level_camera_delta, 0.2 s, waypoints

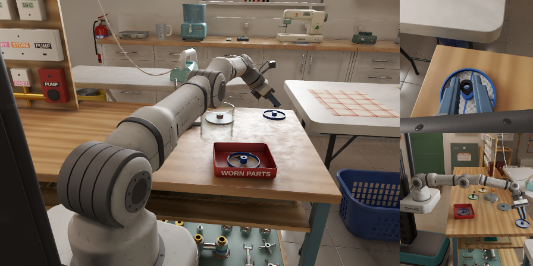R 322 372 1095, 70 70 12, 16 1 -99, 17. Base. Camera 431, 1 43 90, 100 -2 0

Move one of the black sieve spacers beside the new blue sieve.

R500515502500500500483 B500500500
